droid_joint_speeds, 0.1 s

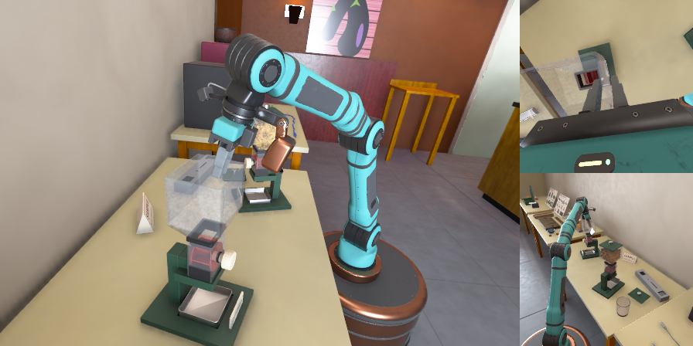R joints -40 23 49 -13 99 -122, 722 491 351, 25 -9 -96, -36 -93 0, 19. Camera 706 1036 600, -11 -90 -42, -99 8 9

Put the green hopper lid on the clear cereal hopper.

[-0.01, 0.02, -0.11, 0.00, 0.09, -0.01, 0.83]
